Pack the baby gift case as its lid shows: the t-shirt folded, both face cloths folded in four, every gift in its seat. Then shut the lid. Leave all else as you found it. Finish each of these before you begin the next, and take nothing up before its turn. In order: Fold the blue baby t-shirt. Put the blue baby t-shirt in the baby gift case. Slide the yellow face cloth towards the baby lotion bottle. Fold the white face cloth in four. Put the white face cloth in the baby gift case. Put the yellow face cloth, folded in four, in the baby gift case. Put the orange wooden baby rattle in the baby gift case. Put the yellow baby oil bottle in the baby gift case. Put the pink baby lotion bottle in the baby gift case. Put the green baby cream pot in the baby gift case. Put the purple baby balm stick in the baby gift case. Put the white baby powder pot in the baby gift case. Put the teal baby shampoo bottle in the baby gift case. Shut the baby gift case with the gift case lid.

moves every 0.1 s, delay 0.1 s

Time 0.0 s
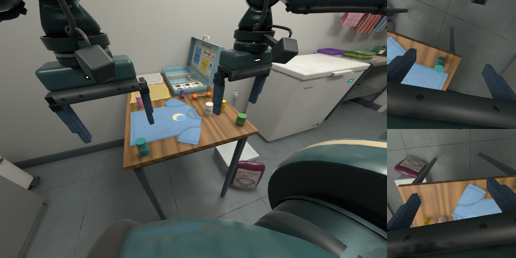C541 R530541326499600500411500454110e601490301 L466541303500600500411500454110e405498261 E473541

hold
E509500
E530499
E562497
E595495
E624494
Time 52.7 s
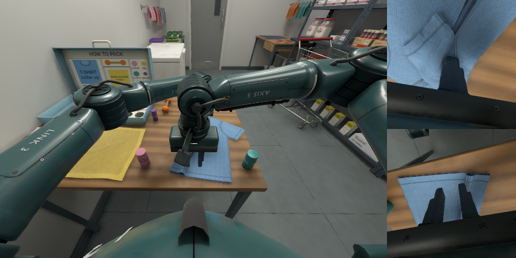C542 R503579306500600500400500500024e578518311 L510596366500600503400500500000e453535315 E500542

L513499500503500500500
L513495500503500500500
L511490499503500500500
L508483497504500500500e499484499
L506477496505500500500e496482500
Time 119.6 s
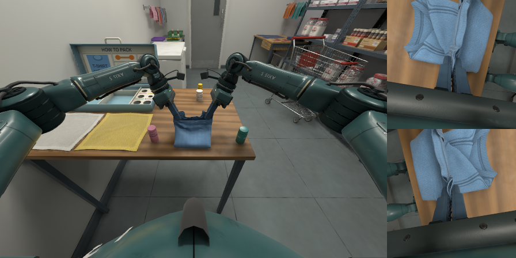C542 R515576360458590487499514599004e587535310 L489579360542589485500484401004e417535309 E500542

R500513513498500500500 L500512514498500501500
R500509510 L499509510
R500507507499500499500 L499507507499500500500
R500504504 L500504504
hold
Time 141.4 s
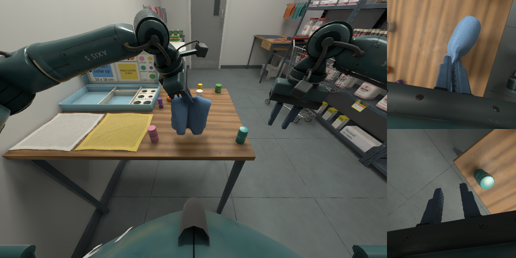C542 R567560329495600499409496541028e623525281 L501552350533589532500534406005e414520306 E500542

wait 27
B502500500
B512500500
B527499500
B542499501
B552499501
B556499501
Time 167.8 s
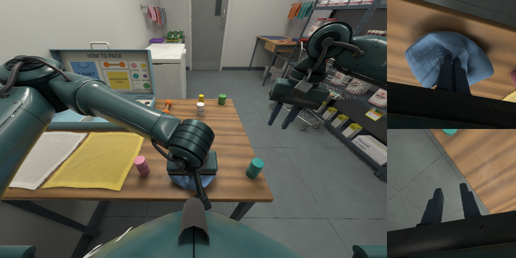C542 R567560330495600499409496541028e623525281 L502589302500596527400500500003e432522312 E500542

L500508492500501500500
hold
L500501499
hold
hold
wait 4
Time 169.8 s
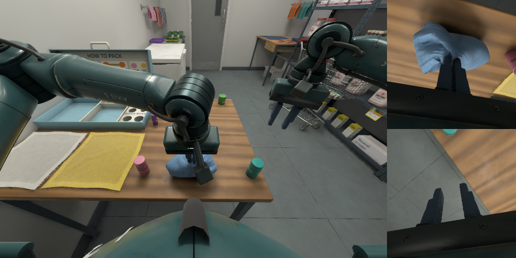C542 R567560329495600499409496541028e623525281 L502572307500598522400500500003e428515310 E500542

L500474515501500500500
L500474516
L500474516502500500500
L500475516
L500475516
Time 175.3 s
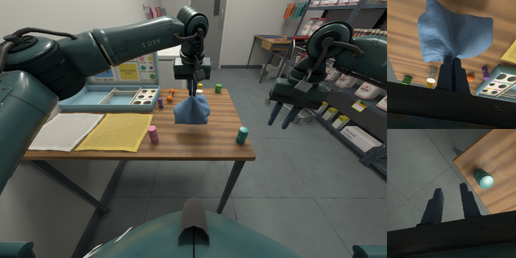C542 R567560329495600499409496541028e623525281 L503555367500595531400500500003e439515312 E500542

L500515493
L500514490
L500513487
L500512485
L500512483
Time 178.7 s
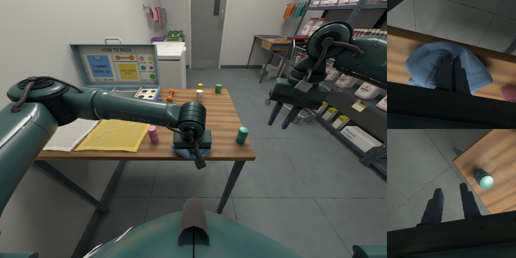C542 R567560329495600499409496541028e623525281 L503594329500595531400500500003e428531313 E500542

L500500501
hold
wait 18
L500498502
L501494504499500500500
L500488507497500500500
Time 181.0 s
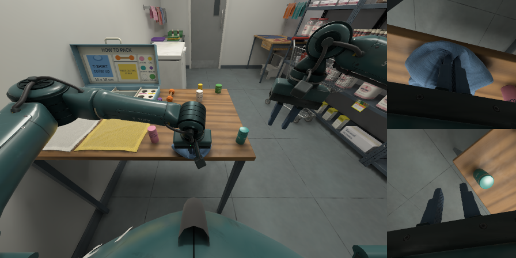C542 R567560330495600499409496541028e623525281 L503593330500595531400500500003e428531313 E500542

L500484509496501500500
L500480513496500500500
L500476514496500500500
L500475515496499500500
L500475515496497500500
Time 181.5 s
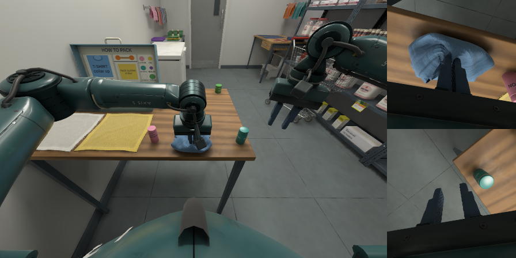C542 R567560329495600499409496541028e623525281 L503584335500597524400500500003e428527312 E500542

L500476515496495499500
L500475515496493499500
L500475516496491499500
L500476516497490499500
L500475515497490498500
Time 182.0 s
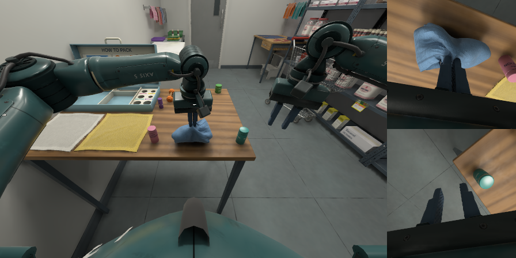C542 R567560329495600499409496541028e623525281 L503571343499599517401501489003e431522312 E500542

L500476515497490498500
L500476515497489498500
L500478514497489498500
L500482512497488499500
L500486510498486499500
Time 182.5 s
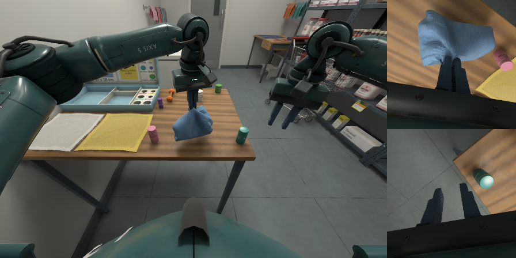C542 R567560330495600499409496541028e623525281 L503558351500599510405503470003e436517312 E500542

L500491508499485499500
L500495506499484499500
L500497504499484499500
L500497504499483499500
L500497504500483499500
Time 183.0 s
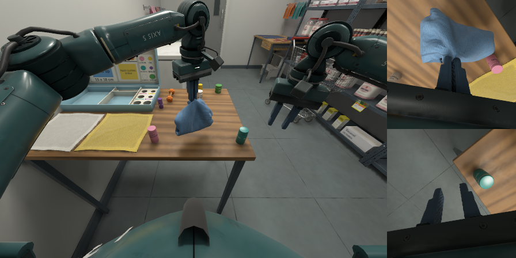C542 R567560329495600499409496541028e623525281 L503553355499600507417503445003e441514312 E500542

L500498504500483500500
L499498504499484500500
L499497504499484499500
L500497504499483499500
L500498504499483499500
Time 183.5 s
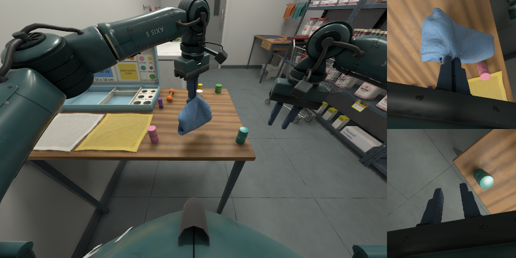C542 R567560329495600499409496541028e623525281 L503552358498600505438503422003e443514312 E500542

L500498504499483499500
L500497505499484499500
L500497504499484499500
L500497504500484499500
L500497504500483499500
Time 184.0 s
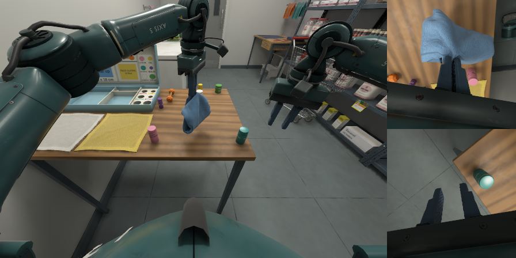C542 R567560329495600499409496541028e623525281 L503551360499600503465502407003e447513311 E500542

L500497504499483499500
L500497504499483500500
L500498504499484500500
L501498504499484499500
L500497504500483499500
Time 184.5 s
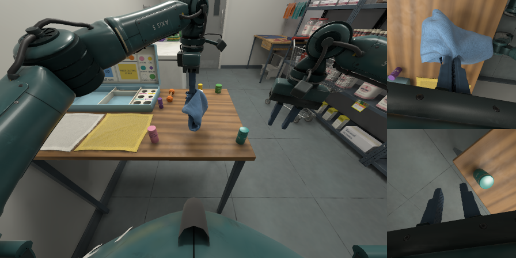C542 R567560329495600499409496541028e623525281 L503549362499600501495501400003e450512311 E500542

L500498504500483499500
L500499503500483499500
L500500502500484499500
L500500502501484499500
L500501502501483499500e499496499
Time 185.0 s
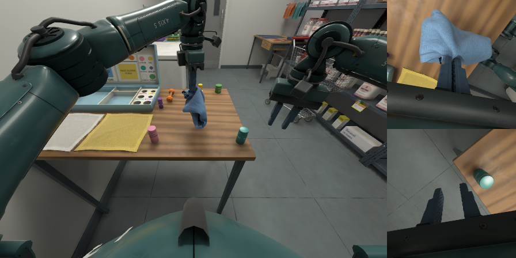C542 R567560329495600499409496541028e623525281 L503549364501600500526500403003e451512311 E500542

L500502501500483500500
L500501501500484500500
L501501501501484499500
L500501501501483499500
L500502501501483499500
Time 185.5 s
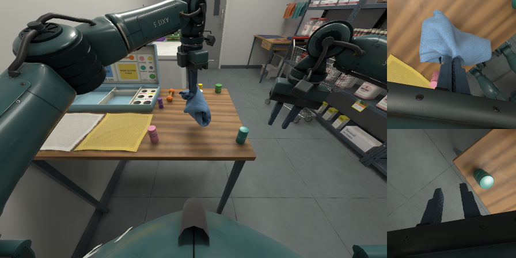C542 R567560329495600499409496541028e623525281 L503549364501600502554501416003e451511311 E500542

L500502501501484499500
L500502501501484499500
L500501501500483500500
L500501501500483500500
L500501501501484499500
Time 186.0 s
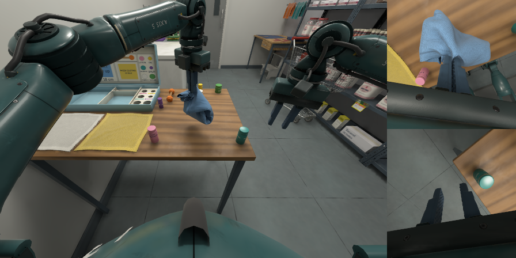C542 R567560329495600499409496541028e623525281 L503550365502600503577501436003e450511311 E500542

L500501501501484499500
L500501501501483499500
L500502501501483500500
L499502501501483500500
L500501501501484499500
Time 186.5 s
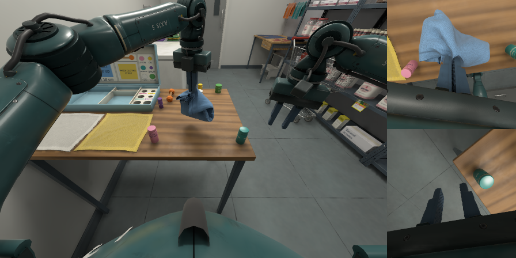C542 R567560329495600499409496541028e623525281 L503551365501600505593501463003e449511311 E500542

L500501501501484499500
L500502501501484499500
L500504500501486500500
L500505499501488500500
L500508498501492499500
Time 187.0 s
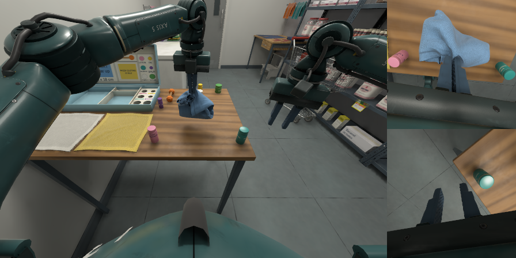C542 R567560329495600499409496541028e623525281 L503552366500600507600500491003e449511311 E500542

L500511497501495499500
L499514496
L500515495501499500500
L500515493502500500500
L500514491
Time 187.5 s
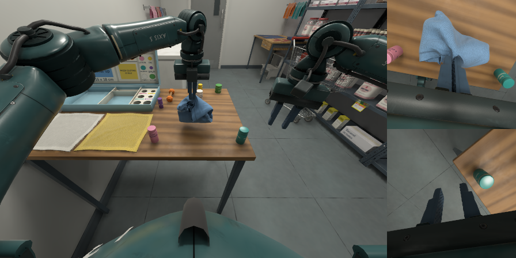C542 R567560329495600499409496541028e623525281 L503558364500600509600500500003e445512311 E500542

L500513488
L500513486
L500513484
L500513484
L500513484
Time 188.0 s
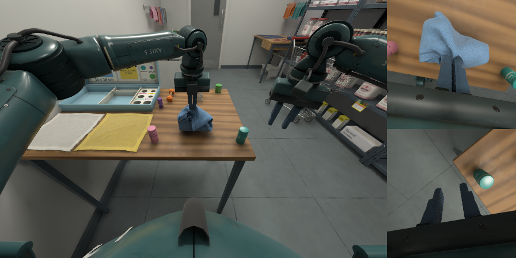C542 R567560329495600499409496541028e623525281 L503565357500599511600500500003e438514311 E500542

L500513484501500500500
L500513485
L500514485501500500500
L500514486501499500500
L501514485502499500500
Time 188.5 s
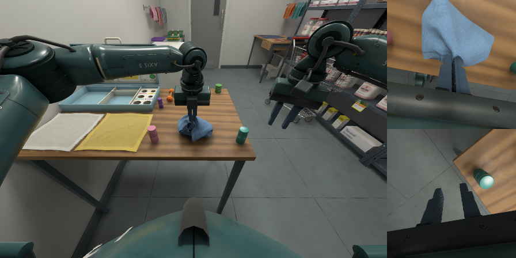C542 R567560329495600499409496541028e623525281 L503573349500599512600500500003e433516311 E500542

L501513485
L500513486501500500500
L499508492
L500503497
hold
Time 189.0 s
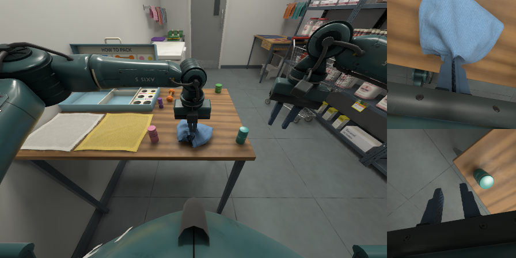C542 R567560329495600499409496541028e623525281 L503579342500599515600500500003e431518311 E500542

hold
L500506494501500500500
L500511488502500501500
L500514485
L500514485501500500500
L500514486
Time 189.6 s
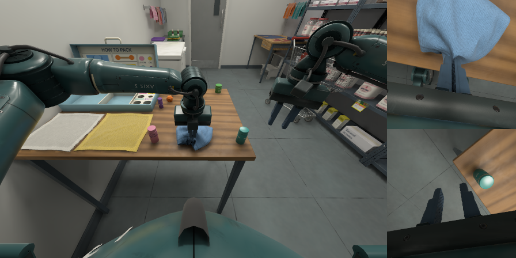C542 R567560329495600499409496541028e623525281 L503583338499599517600501500003e430518311 E500542

L500513486
L500513487501500500500
L500513487
L500511488500500500500e501499500
L500509490e500499500
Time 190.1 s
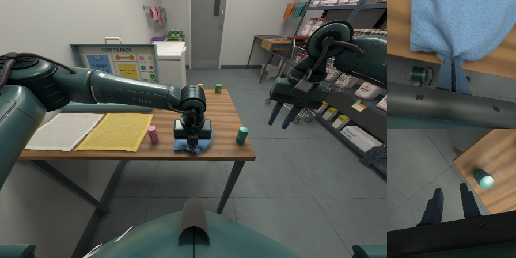C542 R567560329495600499409496541028e623525281 L503590331500598518600500500003e429521312 E500542

L501506493
L500505495
hold
hold
hold
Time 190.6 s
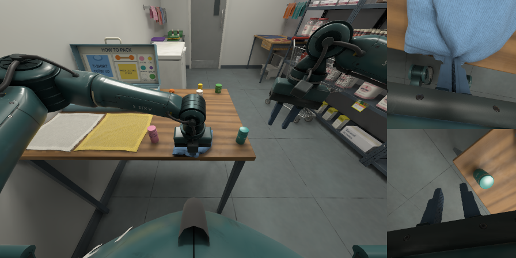C542 R567560329495600499409496541028e623525281 L503593327500598518600500500003e430521312 E500542

hold
L500500498
L500501496
L500502493
L500502489
L500503487
L500502488499500500510
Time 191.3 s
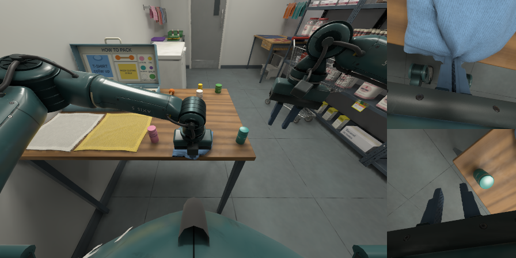C542 R567560329495600499409496541028e623525281 L503594324500598518600500500003e430521312 E500542

L500502491499500500505
L500501494500500500507
L500501496
hold
hold
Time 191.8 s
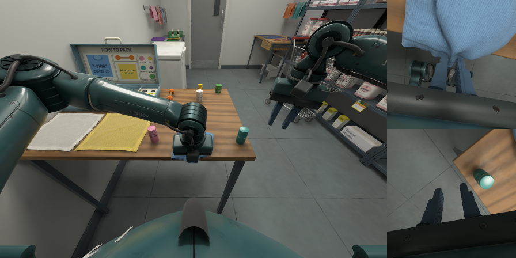C542 R567560329495600499409496541028e623525281 L503595320500598518600500500015e430521312 E500542

L500499500499500500508
L499497500499501500500
L498492500500503500505
L496484499500507501500
L494477498500510502504
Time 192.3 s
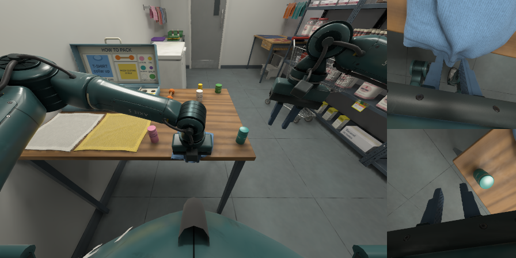C542 R567560329495600499409496541028e623525281 L502593320500599517600500498028e429521311 E500542

L493473498500512502500
L492472499501514502503
L491476499502515502500
L490483499503515502500
L490490499504515502500
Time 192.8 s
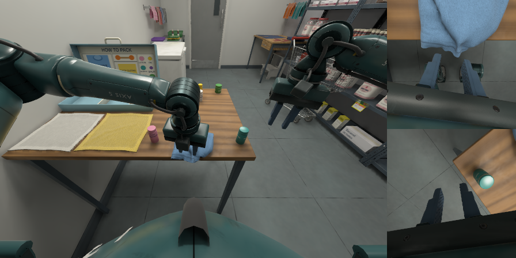C542 R567560330495600499409496541028e623525281 L498580319501598518597504475035e423514308 E500542

L489496500505515501503
L489498500505515500500
L489498499506515500500
L489498499506515501500
L489499499506515501500e483498491
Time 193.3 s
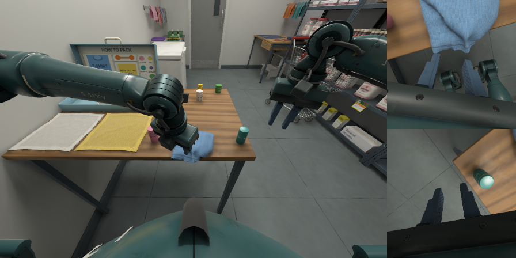C542 R567560329495600499409496541028e623525281 L493577319506596527586509449038e415513305 E500542

L489498500505515501500
L489498500505515500504
L490498499505515500500
L489499499506515501505
L489498499506515501500
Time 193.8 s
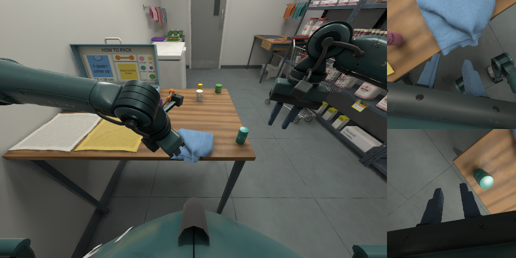C542 R567560329495600499409496541028e623525281 L487576318514593534568516429038e404514299 E500542

L489498499506515500506
L490498499506515500500
L490499498505515501500
L490498499505515501500
L489498499505515500503
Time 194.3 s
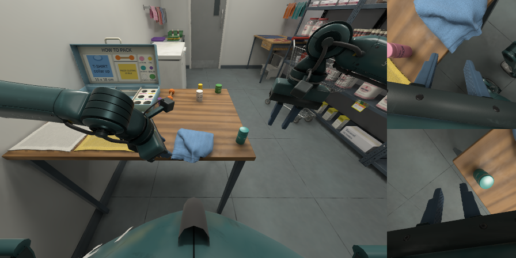C542 R567560329495600499409496541028e623525281 L481575318523589539546525415044e393517292 E500542

L489498499506515500500e481505479
L489498498506515500500
L490498498506515501500
L490499498505515501500
L490498499505514500500
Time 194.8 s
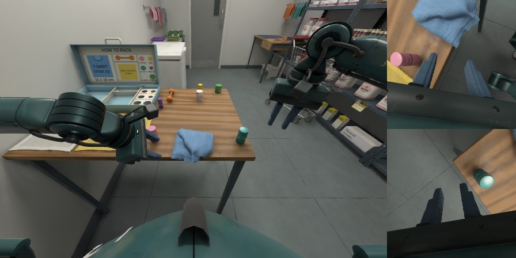C542 R567560330495600499409496541028e623525281 L475574317534585540520535409047e383521280 E500542

L491498498505513500503
L493499498504510500500
L496499499502507501500
L498500500501503501500
hold
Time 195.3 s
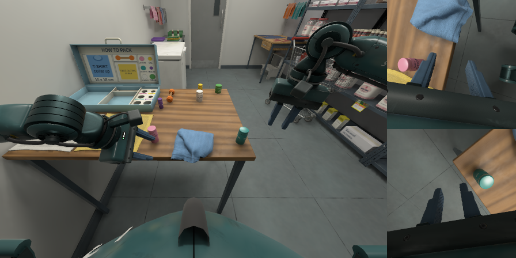C542 R567560330495600499409496541028e623525281 L471573316542582539501542409050e377525271 E500542

hold
hold
L500502501
L501505503501500500503
L501510507503500501500
L502514510504499501500
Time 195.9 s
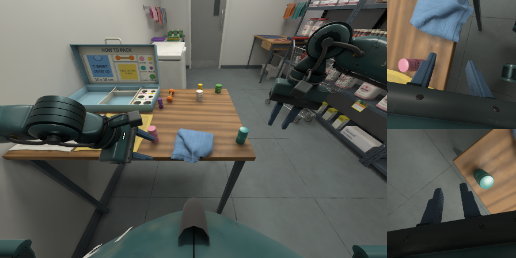C542 R567560330495600499409496541028e623525281 L471574317542582539500543410053e377526271 E500542

L503518512505499502500
L503521512506499502503
L504523512507499502500e506507513
L505522510508499502500
L506522508509498502500
